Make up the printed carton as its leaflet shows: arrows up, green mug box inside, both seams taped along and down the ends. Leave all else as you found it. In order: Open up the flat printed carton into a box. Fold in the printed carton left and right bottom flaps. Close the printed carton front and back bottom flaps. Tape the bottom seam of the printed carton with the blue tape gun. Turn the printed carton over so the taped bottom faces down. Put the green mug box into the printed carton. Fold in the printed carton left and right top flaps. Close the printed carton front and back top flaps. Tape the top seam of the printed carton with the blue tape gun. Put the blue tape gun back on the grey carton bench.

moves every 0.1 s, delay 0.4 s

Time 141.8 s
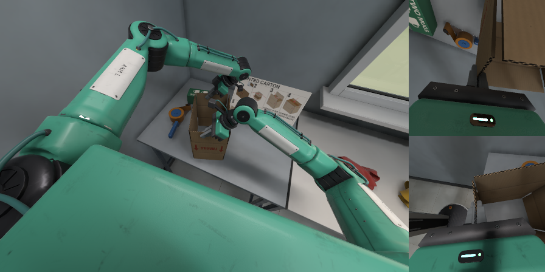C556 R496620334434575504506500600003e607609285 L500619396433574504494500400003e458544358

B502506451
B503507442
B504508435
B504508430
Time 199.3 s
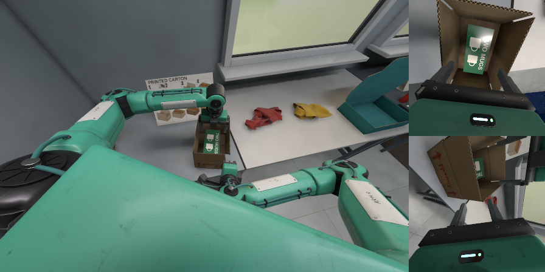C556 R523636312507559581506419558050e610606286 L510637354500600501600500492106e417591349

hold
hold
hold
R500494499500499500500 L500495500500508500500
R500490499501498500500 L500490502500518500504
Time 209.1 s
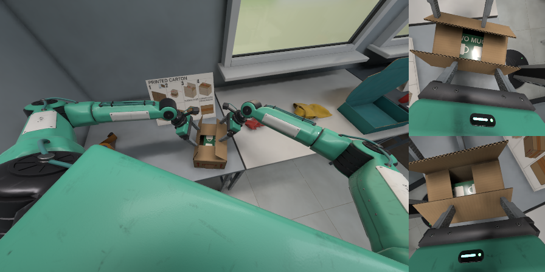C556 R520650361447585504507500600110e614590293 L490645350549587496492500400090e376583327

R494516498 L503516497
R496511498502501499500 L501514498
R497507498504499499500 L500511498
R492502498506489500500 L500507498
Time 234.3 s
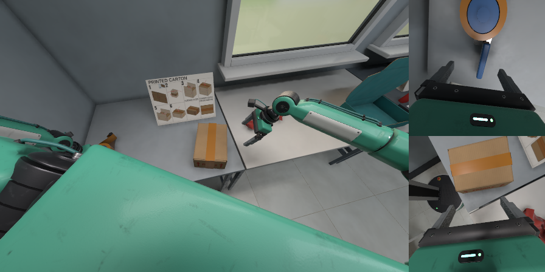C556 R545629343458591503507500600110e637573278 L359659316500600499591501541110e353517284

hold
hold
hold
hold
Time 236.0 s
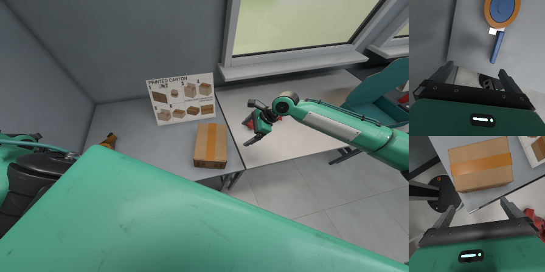C556 R545630344458591503507500600110e637573279 L352644303500600500591500541110e357503269

done
